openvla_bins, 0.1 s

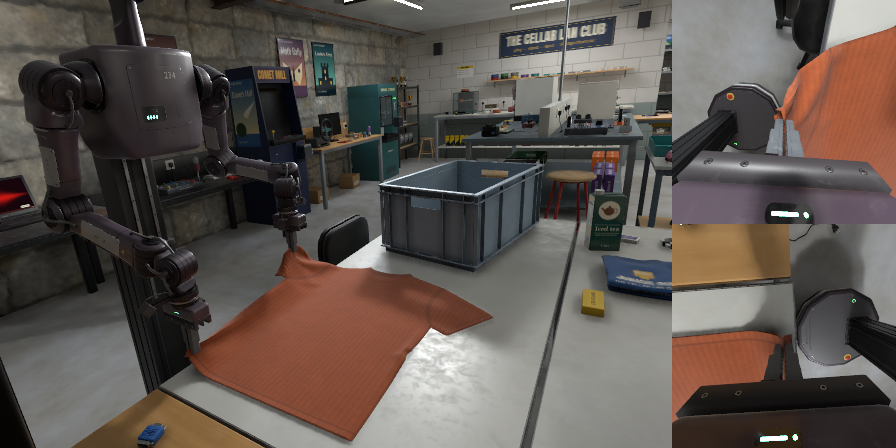R -341 294 954, 6 95 31, -85 -12 52, 4. L -149 83 1378, 8 95 29, 84 9 -53, 3. Base. Camera 589, -8 -95 -30

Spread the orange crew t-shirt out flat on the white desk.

129 127 127 128 128 128 4 129 126 126 128 128 128 2 128 128 128
